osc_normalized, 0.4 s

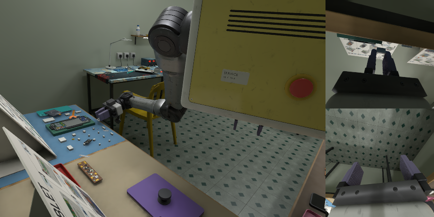R 448 -35 908, 0 0 -100, 0 -100 0, 94. L 216 635 893, -90 34 -27, -35 -94 0, 19. Base. Camera -499 28 1310, 87 34 -37, 40 -91 9

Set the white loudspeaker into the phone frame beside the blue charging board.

[0.000, 0.000, 0.000, 0.000, 0.000, 0.000, -1.00, 0.002, 0.000, -0.078, 0.000, 0.000, 0.000, 0.66, 0.000, 0.000, 0.000]
